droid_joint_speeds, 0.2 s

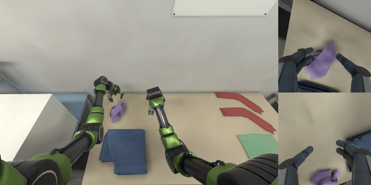R joints -17 13 98 -13 -84 -155, 547 -92 903, -17 3 -99, -97 17 17, 59, tips 0 -39 146, 12 38 146, -12 38 147. L joints 4 29 68 39 -85 105, 668 191 874, 1 0 -100, 32 -95 0, 59, tips 0 39 146, 12 -38 147, -12 -38 147. Torso joints 664. Base. Head 0 52. Camera 110 1 1663, 62 0 -79, 0 -100 0

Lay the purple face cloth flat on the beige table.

[0.00, 0.00, 0.00, 0.00, 0.00, 0.00, 0.53, 0.000, 0.000, 0.000, 0.000, 0.000, 0.000, 0.000, 0.000, 0.000, -0.09, 0.32, -0.62, 0.04, -0.01, -0.42, 0.53, 0.000, 0.000, 0.000, 0.000, 0.000, 0.000, 0.000, 0.000, 0.000, 0.000, 0.000, 0.000, 0.00, 0.00, 0.00]
